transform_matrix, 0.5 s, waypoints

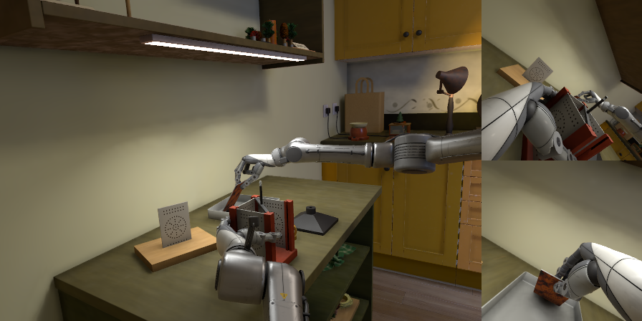R 943 -266 102, 43 31 -85, 85 18 50, 0, tips 17 42 134, 25 59 136, 7 58 135, -11 46 60. L 664 20 102, 6 -99 -13, -100 -6 0, 104, tips 9 8 132, 25 -119 130, 6 -114 134, -11 -116 130. Base. Camera 205 597 409, 64 -75 -19, -77 -64 -6
right matrix: -0.311 0.846 0.433 0.943 0.933 0.183 0.311 -0.266 0.184 0.500 -0.846 0.102; gripper: 0.000; thumb: 0.017 0.042 0.134; index: 0.025 0.059 0.136; middle: 0.007 0.058 0.135; ring: -0.011 0.046 0.060
left matrix: 0.002 -0.998 0.055 0.664 -0.132 -0.055 -0.990 0.020 0.991 -0.005 -0.132 0.102; gripper: 0.104; thumb: 0.009 0.008 0.132; index: 0.025 -0.119 0.130; middle: 0.006 -0.114 0.134; ring: -0.011 -0.116 0.130
base: 0.000 0.000 0.000

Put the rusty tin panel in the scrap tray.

right matrix: -0.268 0.934 0.235 0.917 0.942 0.203 0.268 -0.270 0.202 0.293 -0.935 0.076; gripper: 0.009; thumb: 0.016 0.036 0.133; index: 0.025 0.065 0.135; middle: 0.007 0.066 0.135; ring: -0.011 0.045 0.063
left matrix: 0.014 -0.998 0.062 0.664 -0.137 -0.064 -0.989 0.021 0.991 0.005 -0.137 0.102; gripper: 0.094; thumb: 0.005 -0.004 0.133; index: 0.025 -0.108 0.134; middle: 0.006 -0.110 0.134; ring: -0.010 -0.109 0.133
base: 0.000 0.001 0.000
